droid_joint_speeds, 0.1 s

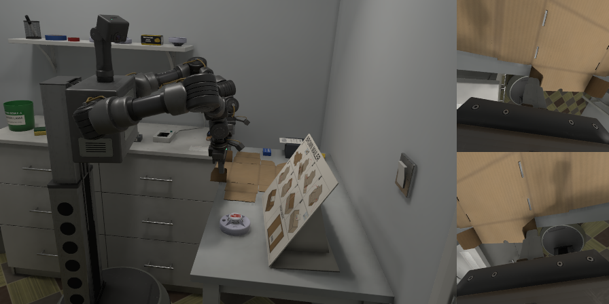R joints 111 19 -118 111 -48 5 13, 504 -70 59, 10 27 -96, -18 -94 -29, 0. L joints 108 31 -116 99 -55 18 -29, 550 175 59, 0 -29 -96, -18 -94 29, 0. Torso joints 722. Base. Camera 415 -1417 628, 8 94 -34, 100 -7 4

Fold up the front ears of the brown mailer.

[-0.17, -0.25, 0.01, -0.26, 0.02, -0.05, 0.00, 1.00, -0.15, -0.16, 0.05, 0.00, 0.05, -0.16, 0.15, 1.00, -0.001, 0.000, 0.000, 0.00]
